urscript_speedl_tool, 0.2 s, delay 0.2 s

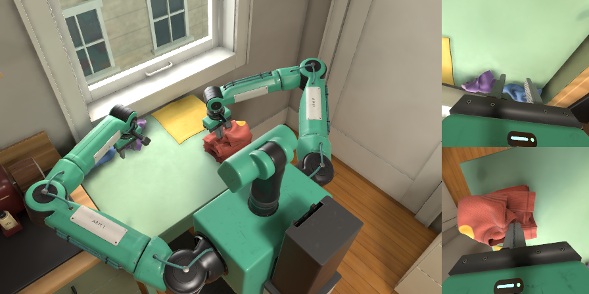R 1 1040 1020, 10 99 8, -75 13 -65, 2. L -347 992 881, -14 98 14, -64 2 -77, 43. Base. Camera 1912, 0 74 67, 100 -1 0

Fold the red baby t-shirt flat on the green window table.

speedl(in_tool([0.005, -0.051, -0.061, -0.07, 0.00, 0.00]), a=5) # right
rq_move(243) # right
speedl(in_tool([0.064, -0.035, -0.019, -0.09, 0.18, -0.68]), a=5) # left
rq_move(155) # left
set_base([0.000, 0.000, 0.00])
